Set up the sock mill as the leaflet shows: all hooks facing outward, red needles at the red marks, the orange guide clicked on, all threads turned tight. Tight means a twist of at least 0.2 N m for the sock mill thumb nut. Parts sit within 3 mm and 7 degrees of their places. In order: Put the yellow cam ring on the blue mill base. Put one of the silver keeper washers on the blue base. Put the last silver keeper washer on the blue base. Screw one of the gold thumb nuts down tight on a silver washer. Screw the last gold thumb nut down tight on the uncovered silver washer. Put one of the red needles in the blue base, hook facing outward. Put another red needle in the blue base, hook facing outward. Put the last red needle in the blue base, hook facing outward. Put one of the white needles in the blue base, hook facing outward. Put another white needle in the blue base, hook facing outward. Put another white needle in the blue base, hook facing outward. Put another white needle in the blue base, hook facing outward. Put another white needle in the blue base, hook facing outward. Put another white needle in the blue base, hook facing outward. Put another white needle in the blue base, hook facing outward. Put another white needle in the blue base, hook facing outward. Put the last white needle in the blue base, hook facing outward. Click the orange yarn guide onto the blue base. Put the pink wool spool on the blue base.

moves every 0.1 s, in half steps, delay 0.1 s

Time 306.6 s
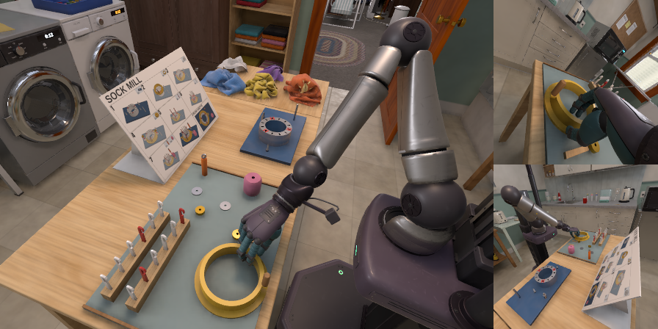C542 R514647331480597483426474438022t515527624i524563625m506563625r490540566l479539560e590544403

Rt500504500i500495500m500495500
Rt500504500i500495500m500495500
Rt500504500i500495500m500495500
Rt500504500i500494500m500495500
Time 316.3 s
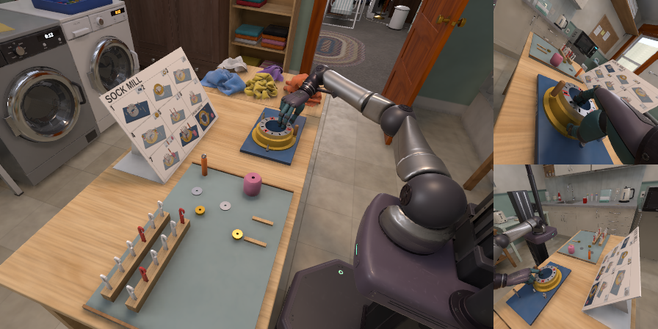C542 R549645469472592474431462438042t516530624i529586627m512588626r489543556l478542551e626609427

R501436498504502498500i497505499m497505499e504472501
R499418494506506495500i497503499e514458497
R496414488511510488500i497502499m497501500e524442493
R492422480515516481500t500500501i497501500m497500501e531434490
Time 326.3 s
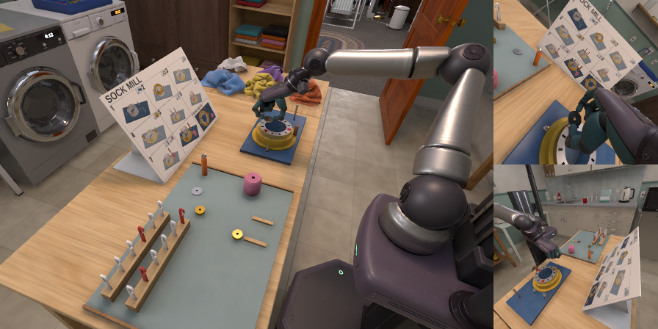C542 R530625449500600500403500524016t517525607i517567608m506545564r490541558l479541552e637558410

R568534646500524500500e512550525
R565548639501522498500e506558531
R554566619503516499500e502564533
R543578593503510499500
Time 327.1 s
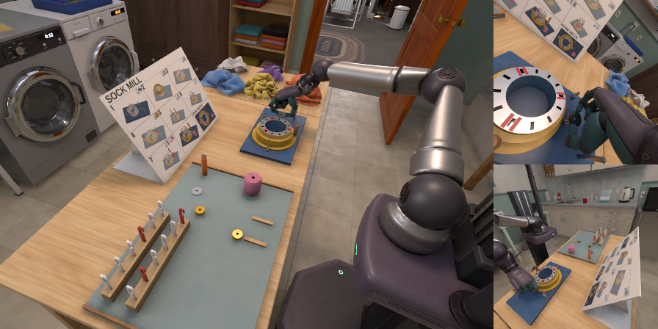C542 R545645481500600500407500538016t517525607i517567609m506545564r490541558l479541552e638576418

hold
hold
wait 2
Rt499503499i501493497r500501500
hold
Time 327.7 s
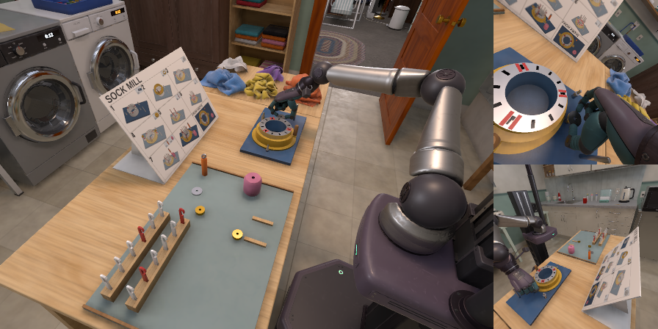C542 R545645481500600500407500538016t517525607i517567609m506545564r490541558l479541552e638576418

R501496496
hold
hold
hold
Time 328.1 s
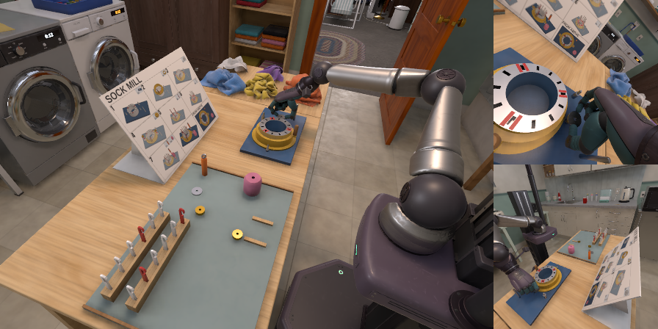C542 R545645481500600500407500538016t517525608i517566608m506545564r490542558l479541552e638575418

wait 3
R500500500497500501500
R499502502490500500500
R497504501488500499500
R498504499
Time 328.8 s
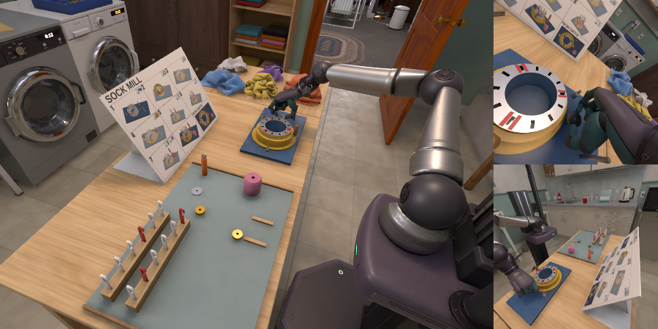C542 R545646481500600496407501538016t517525608i517566608m506545564r490542558l479541552e637577419

R499504497497500501500
R501504498
R501508498
R501510498
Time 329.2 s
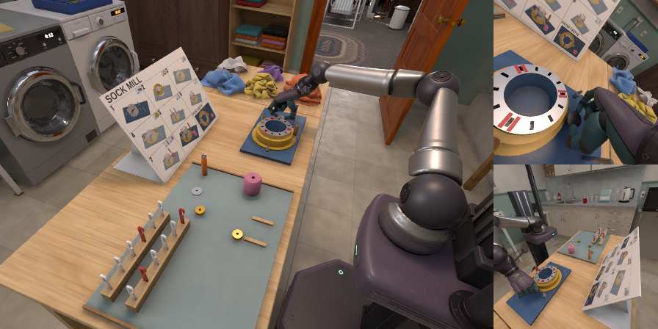C542 R544647481500600495407502538016t517525608i517566608m506545564r490542558l479541552e637578420

R501512498
R501512498
R501512498
R499512497
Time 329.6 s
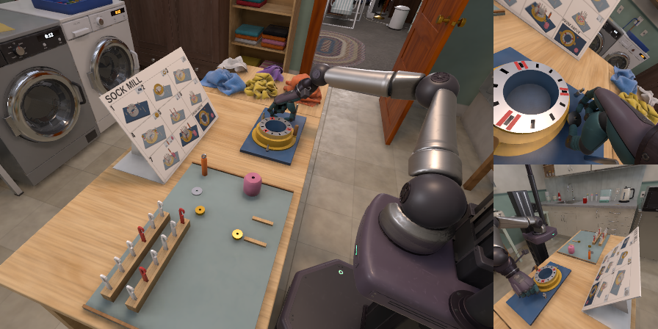C542 R544649481500600495407502538016t517525608i517566608m506545564r490542558l479541552e637579420

R499512497
R499512497
R501512498
hold
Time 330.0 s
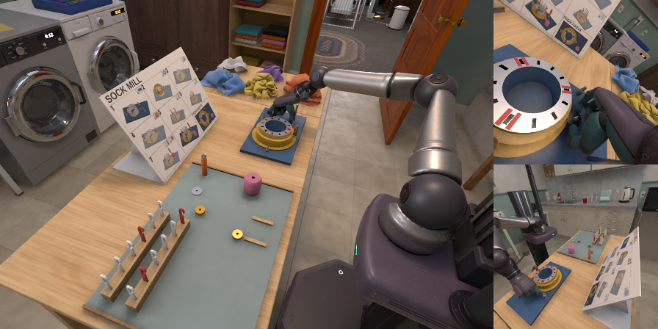C542 R544652481500600495407502538016t517525608i517566608m506545564r490542558l479541552e637580420

hold
R501498498
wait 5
Rt500502499i501497499
R501496498t500501500i500499500
R501494498t500498500i500502500
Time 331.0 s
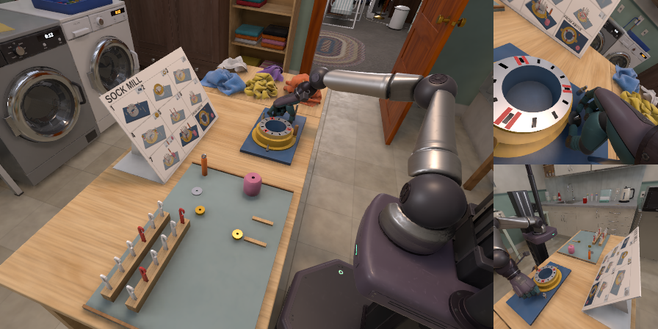C542 R544652481500600495407502538016t517525608i518566608m506545564r490542558l479541552e636580420

R501490498t499495501i499504500
R499472497t499492500i499510499m500500502r500499502l500499501
R499448497t500495499m500499505r500498503l501498503
R497412493m500499507r500497504l500499505
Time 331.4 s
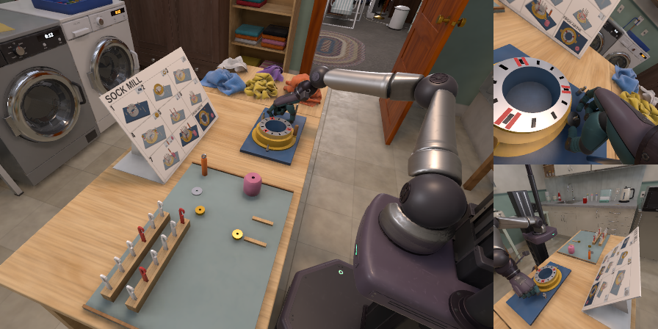C542 R544650481500600495407502538023t516520608i517570608m506545564r490542558l478541552e636579420

R493382488i500501500m500499507r500498503
R484360474500498500500m500500505r500500502l500500503e493436476
R472352456500496500500m500500503r500500502e488434472
R455358435500492500500r500500502l500500502e481432470
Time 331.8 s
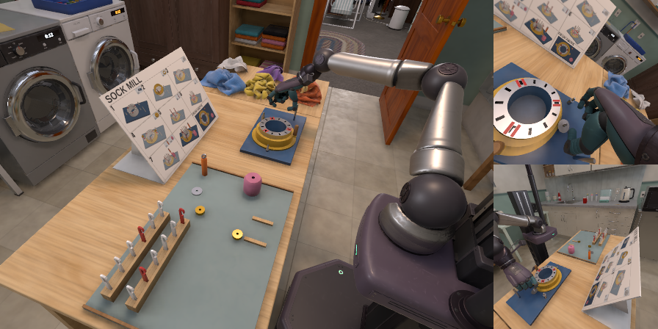C542 R543629479500600495407502537027t517518607i517575608m506543573r490539562l478539558e635567415

R439370415501490498500m500500501r500500502e475428466
R426390399503490499500l501500501e471432468
R418408386502490501500r500501501
R410430376502488501500r500501501
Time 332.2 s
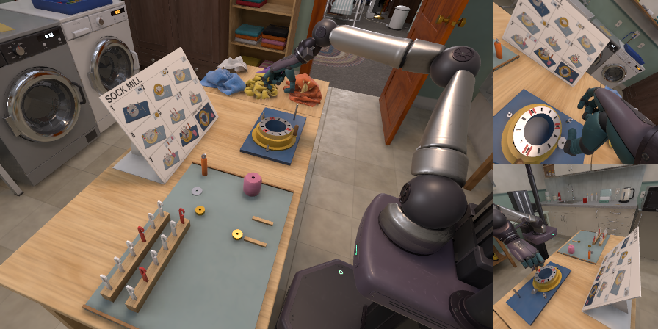C542 R534609467500600496406502533027t517518607i517575608m506543574r490539564l478539559e632558411

R408448369500488500500r500501501
R404466364500488500500e450454473
R402482363502490501500e445460477
R402500363502490501500e440466481
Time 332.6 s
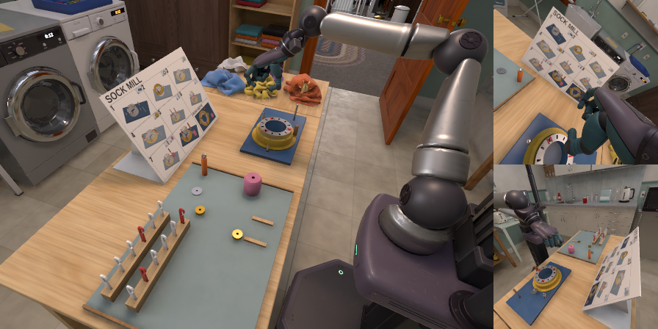C542 R515599443500600497403501526027t517518607i517575608m506543574r490540566l479539559e622546405

R404514364502490501500e432468483
R404530367502488501500e426474484
R406544368502488501500e420480486
R410560373502488501500e414488487
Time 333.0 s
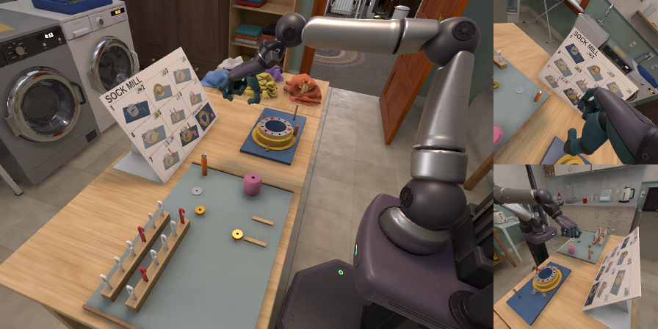C542 R497602420501600498402501520027t517518607i517575608m506543574r490540566l479539559e610541402

R414574378502490501500e409494488
R421590388503490502500e405502491
R429606398503490502500
R441624413502490501500
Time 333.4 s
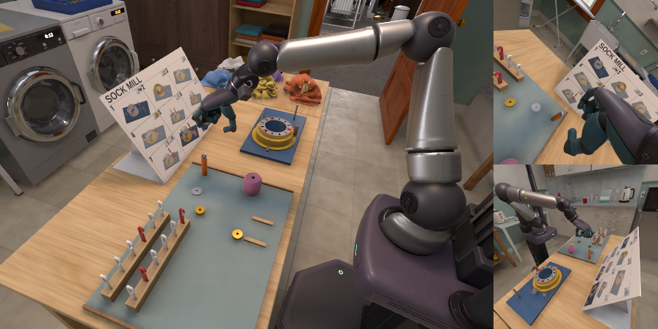C542 R482616400501600499401501513027t517518607i517575608m506543574r490540566l479539559e593541401

R450636427502492501500
R466642447501494503500e405530491
R478638465501496503500e415532490
R490614483
